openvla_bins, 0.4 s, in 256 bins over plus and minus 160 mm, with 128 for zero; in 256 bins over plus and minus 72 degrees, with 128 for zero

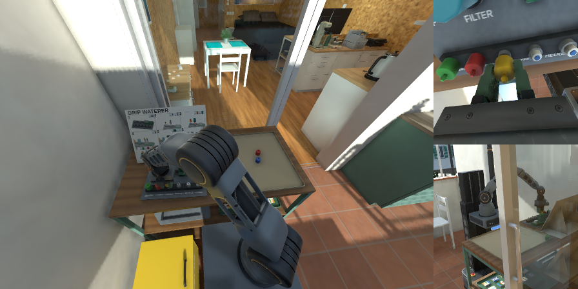R -234 184 679, 0 72 69, 100 -5 4, 27. Base. Head -7 47. Camera 693, 0 -68 -73

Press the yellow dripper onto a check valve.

127 131 134 121 128 128 0 128 128 128 128 128
